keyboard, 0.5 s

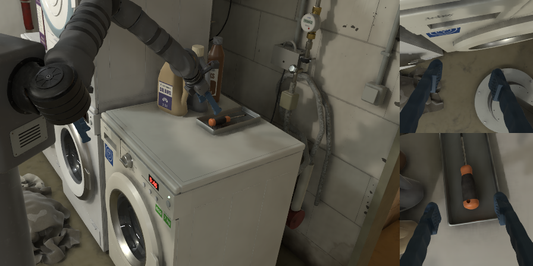R 86 615 1359, 43 79 44, 60 12 -79, 80. L -390 762 1326, 36 93 10, 25 0 -97, 70. Camera 1575, 4 48 88, 100 -8 0

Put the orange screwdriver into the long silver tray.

esc
